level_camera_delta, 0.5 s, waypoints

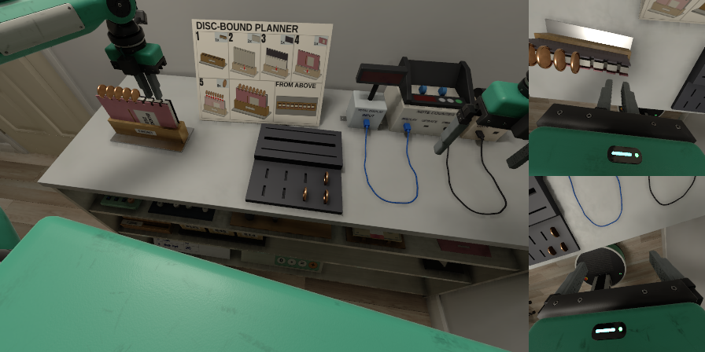R 378 316 270, 0 100 0, 96 0 -27, 110. L -291 375 528, 0 100 1, 98 0 -19, 17. Base. Camera 1327, 0 82 57, 100 0 0

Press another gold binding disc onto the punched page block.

R500500500 L674552411500498500500 B500500500
